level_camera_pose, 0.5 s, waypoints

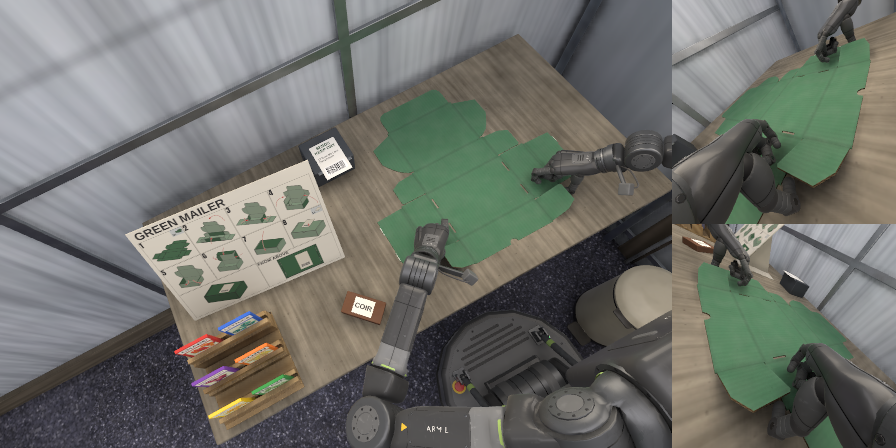R 448 1006 501, -21 97 -8, -92 -17 34, 30, tips 16 16 107, 16 78 107, 6 44 74, -10 40 66, -21 39 59. L 156 1006 347, 19 97 13, -25 17 -95, 29, tips 16 -17 107, 16 -78 107, 6 -44 74, -10 -40 66, -22 -39 59. Base. Camera 1008, -11 92 39, 99 11 0
R612751375479597492408483534030t500500500i500500500m500500500r500500500l500500500 L539751337519597513475517405029t500500500i500500500m500500500r500500500l500500500 B500500500

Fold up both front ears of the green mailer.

R604742371479597491408483534029i500501500 L548742341520597512475517405029i499499501l501500500
